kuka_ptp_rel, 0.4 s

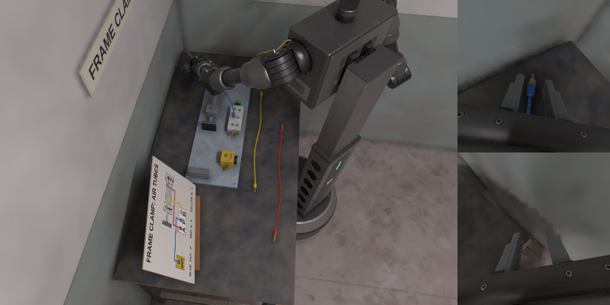R joints -30 17 26 130 -48 -41 -136, 361 -371 138, 74 9 -67, 11 -99 -1, 36. L joints 48 15 -72 42 -3 -28 -105, 761 222 44, 76 1 -65, 1 -100 0, 31. Torso joints 890. Base. Camera -466 925 1389, 41 -34 -85, -63 -77 0

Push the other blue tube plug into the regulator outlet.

R: PTP_REL {A1 -0.04, A2 -0.08, A3 -0.02, A4 0.13, A5 0.02, A6 -0.10, A7 -0.06}
L: PTP_REL {A1 0.61, A2 -6.07, A3 -0.74, A4 -14.60, A5 1.45, A6 8.68, A7 -0.38}
L: GRIP(29.9)
